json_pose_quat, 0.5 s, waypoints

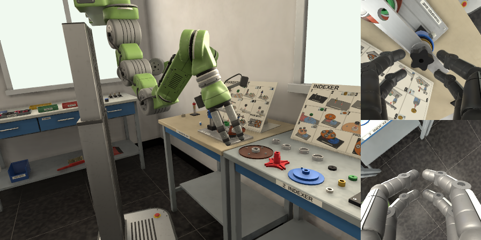R 316 -696 240, 29 -22 -93, -36 -93 10, 4, tips 18 -10 147, 18 10 147, -18 10 147, -18 -10 147. L 541 64 191, 1 3 -100, -85 53 0, 47, tips 19 31 147, 18 -32 147, -18 -31 147, -18 31 146. Base. Camera 63 -1243 455, 20 94 -26, 97 -23 -8
{"right": {"position": [0.316, -0.696, 0.240], "rotation": [0.082, 0.967, -0.175, 0.164], "gripper": 0.004, "thumb": [0.018, -0.010, 0.147], "index": [0.018, 0.010, 0.147], "middle": [-0.018, 0.010, 0.147], "ring": [-0.018, -0.010, 0.147]}, "left": {"position": [0.541, 0.064, 0.191], "rotation": [0.013, -0.483, 0.876, 0.009], "gripper": 0.047, "thumb": [0.019, 0.031, 0.147], "index": [0.018, -0.032, 0.147], "middle": [-0.018, -0.031, 0.147], "ring": [-0.018, 0.031, 0.146]}, "base": [0.000, 0.000, 0.000]}

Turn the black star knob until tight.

{"right": {"position": [0.316, -0.696, 0.239], "rotation": [0.083, 0.968, -0.174, 0.163], "gripper": 0.003, "thumb": [0.018, -0.010, 0.146], "index": [0.018, 0.010, 0.146], "middle": [-0.018, 0.010, 0.146]}, "left": {"position": [0.531, 0.064, 0.188], "rotation": [0.006, -0.884, 0.468, 0.016], "thumb": [0.019, 0.032, 0.147], "index": [0.018, -0.031, 0.147], "ring": [-0.018, 0.030, 0.146]}, "base": [0.000, 0.000, 0.001]}
